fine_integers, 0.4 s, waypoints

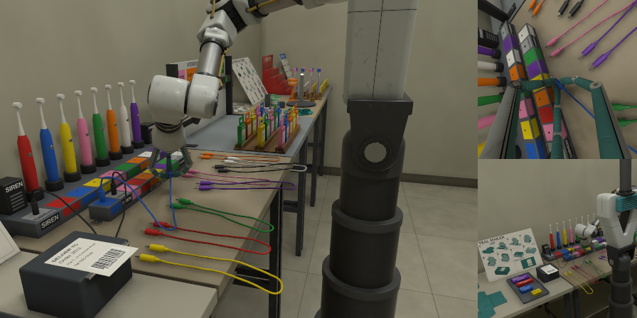R 497 -198 50, 32 -53 -79, -40 68 -62, 12, tips 0 -12 199, 11 6 200, -11 6 200. Base. Camera 45 644 391, 28 -91 -31, -96 -29 -1
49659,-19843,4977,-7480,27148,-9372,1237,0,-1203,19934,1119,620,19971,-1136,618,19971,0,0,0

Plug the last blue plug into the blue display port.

50620,-20124,6290,-10949,25087,-8827,0,0,-1190,19895,667,575,19872,-636,619,19871,-1,-2,1
